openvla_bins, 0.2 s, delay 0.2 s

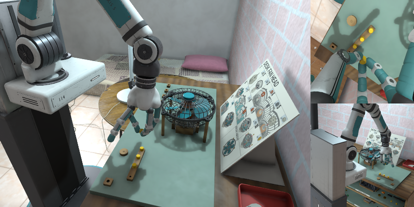R -44 84 681, -10 91 40, 89 26 -37, 9, tips 0 -11 146, 112 -36 129, 7 12 148, -8 10 147, -110 -36 130. Base. Camera 567, 0 -85 -52

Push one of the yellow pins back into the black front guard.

118 161 120 123 151 143 0 128 128 128 128 128 128 128 128 128 128 128 128 128 128 128 128 128 128
